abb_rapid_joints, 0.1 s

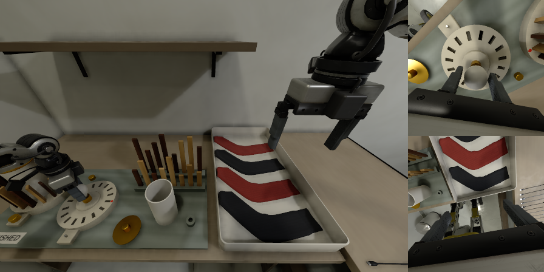R joints 129 51 -102 115 -60 97 -117, 353 -197 375, 0 0 -100, 0 -100 0, 110. L joints 72 78 -87 94 -95 76 -32, 401 449 107, 0 0 -100, 74 67 0, 55. Torso joints 439. Base. Camera 128 2 548, 82 2 -58, 2 -100 0
T_ROB_R: MoveAbsJ [129.5,51.3,-101.9,114.9,-59.9,97.3,-117.0], vmax, fine, tool0;
T_ROB_R: g_MoveTo 110.0;
T_ROB_L: MoveAbsJ [71.9,78.1,-86.8,94.0,-94.7,75.7,-31.6], vmax, fine, tool0;
T_ROB_L: g_MoveTo 54.6;
Set_torso [438.6];
Set_base [0.0,0.0,0.0];

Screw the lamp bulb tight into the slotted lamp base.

T_ROB_L: MoveAbsJ [70.8,78.1,-85.5,94.0,-95.0,75.9,-4.1], vmax, fine, tool0;
Set_base [-0.1,0.1,0.0];
